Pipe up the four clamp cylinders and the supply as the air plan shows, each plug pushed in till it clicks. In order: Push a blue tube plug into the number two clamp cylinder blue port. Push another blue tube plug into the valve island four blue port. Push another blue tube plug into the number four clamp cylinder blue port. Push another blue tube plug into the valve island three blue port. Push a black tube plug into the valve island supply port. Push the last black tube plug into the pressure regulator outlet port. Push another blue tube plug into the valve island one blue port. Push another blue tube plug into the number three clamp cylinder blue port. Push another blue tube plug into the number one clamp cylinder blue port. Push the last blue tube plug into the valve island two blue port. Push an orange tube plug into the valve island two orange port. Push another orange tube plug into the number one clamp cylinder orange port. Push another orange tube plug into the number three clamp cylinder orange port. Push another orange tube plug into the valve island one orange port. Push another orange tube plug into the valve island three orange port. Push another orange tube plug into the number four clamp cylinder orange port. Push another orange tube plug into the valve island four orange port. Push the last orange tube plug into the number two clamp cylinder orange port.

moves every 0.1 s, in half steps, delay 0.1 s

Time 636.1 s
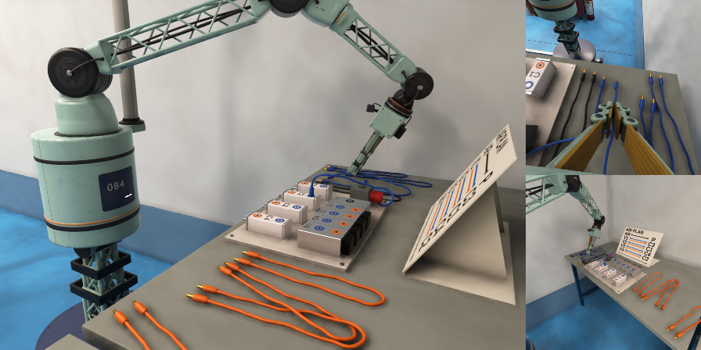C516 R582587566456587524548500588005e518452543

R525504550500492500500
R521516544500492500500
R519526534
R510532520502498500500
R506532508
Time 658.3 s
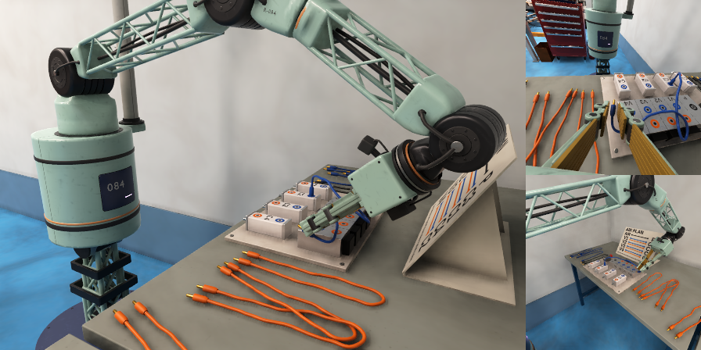C516 R528580428446564554571500571022e491469444

R500506500
hold
R500502500500500500478
R500500500
hold
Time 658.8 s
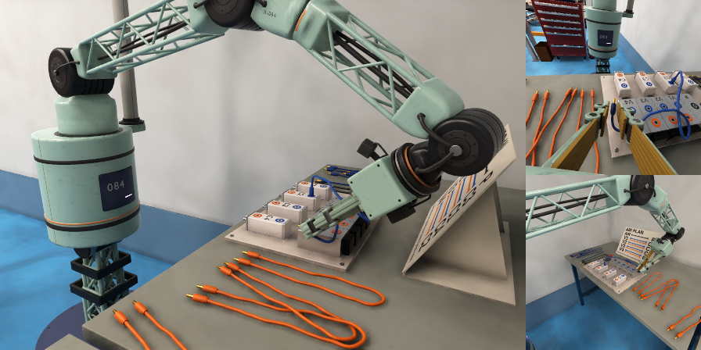C516 R528582428446564554571500571022e491469444

hold
hold
hold
hold
hold
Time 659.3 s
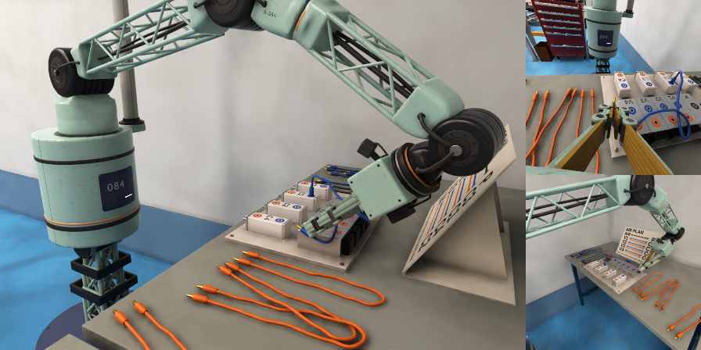C516 R528581428446564554571500571002e491469444

hold
hold
R500500500500500500516
hold
hold
hold
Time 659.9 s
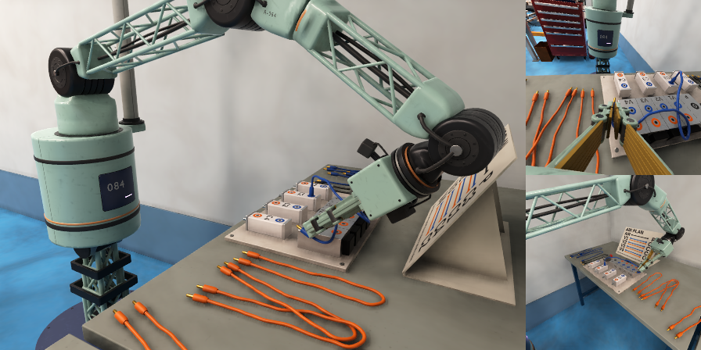C516 R528581428446564554571500571013e491469444

hold
hold
hold
hold
hold
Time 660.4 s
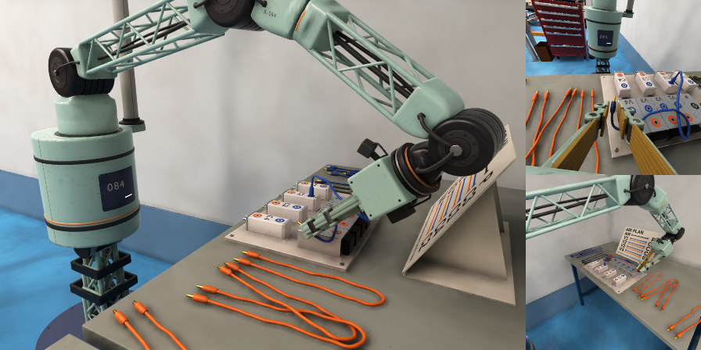C516 R528581428446564554571500571022e491469444

hold
hold
hold
R498506500498502498500
R496510502498506498500
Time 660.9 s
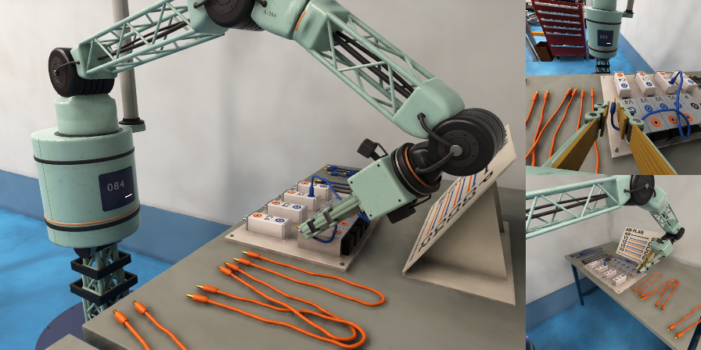C516 R528582428446564554571500571022e491469444

R496506502
hold
hold
R500500500500500500478
hold
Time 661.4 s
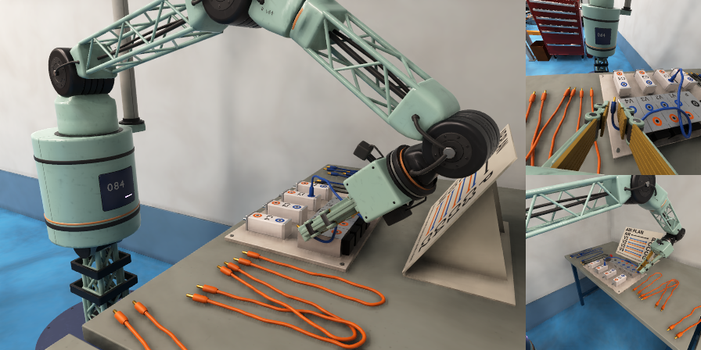C516 R527583428448565555573500569022e491468443

hold
hold
hold
hold
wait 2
R498482498
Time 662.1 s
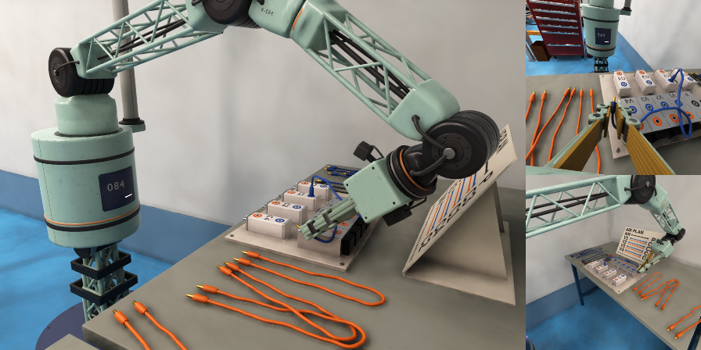C516 R527583428448565555573500569011e491468443

R494462494498500500500
R480442480492504500500
R463438469486510502500
R449450457480516504500
R441468449472518507500
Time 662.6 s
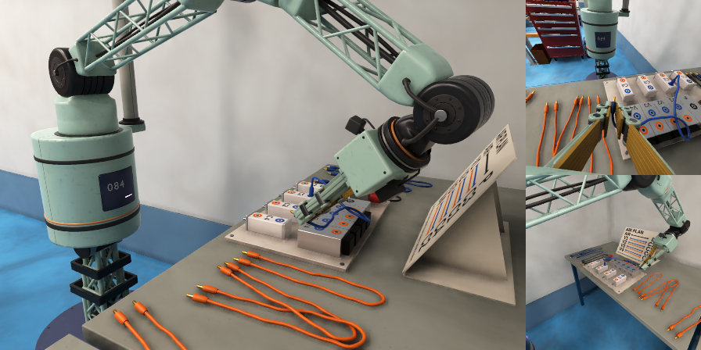C516 R520570422451569552577507563011e483451442

R441480449468520509500
R443482453466518509500
R445484455466518509500
R447484455466518509500
R447486459466518507500
